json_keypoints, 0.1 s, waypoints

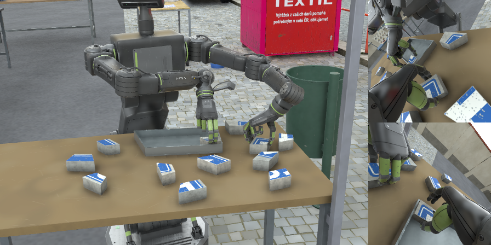R 459 111 55, 10 -4 -99, 96 -27 10, 57, tips 15 10 124, 24 82 126, 6 83 126, -10 41 60, -22 39 55. L 534 271 40, -1 1 -100, 68 74 0, 52, tips 15 -13 124, 24 -80 125, 7 -80 125, -10 -42 56, -22 -42 51. Base. Camera 1871 -469 705, -88 30 -36, 33 94 -3
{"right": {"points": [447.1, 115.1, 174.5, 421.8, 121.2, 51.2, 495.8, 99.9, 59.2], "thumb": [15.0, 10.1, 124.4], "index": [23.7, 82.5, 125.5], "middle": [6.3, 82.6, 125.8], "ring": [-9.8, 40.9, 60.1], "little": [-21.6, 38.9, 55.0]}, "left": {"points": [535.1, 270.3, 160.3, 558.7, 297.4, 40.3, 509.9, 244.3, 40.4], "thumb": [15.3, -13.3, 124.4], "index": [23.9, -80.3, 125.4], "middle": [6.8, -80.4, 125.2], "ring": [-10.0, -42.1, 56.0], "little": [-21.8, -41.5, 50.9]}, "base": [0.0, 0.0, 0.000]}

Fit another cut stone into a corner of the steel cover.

{"right": {"points": [453.8, 103.4, 200.1, 426.2, 110.1, 76.7, 503.3, 87.6, 84.6], "thumb": [14.9, 9.3, 124.4], "index": [23.6, 84.6, 125.6], "middle": [6.2, 84.6, 125.8], "ring": [-9.8, 41.5, 64.4], "little": [-21.1, 39.0, 56.8]}, "left": {"points": [534.4, 268.2, 168.3, 553.1, 290.2, 48.3, 514.1, 247.7, 48.3], "thumb": [17.8, -43.3, 117.6], "index": [22.8, -64.6, 123.0], "middle": [6.2, -65.2, 121.7], "ring": [-9.6, -41.0, 57.0], "little": [-20.6, -39.8, 52.3]}, "base": [0.1, -0.8, 0.000]}
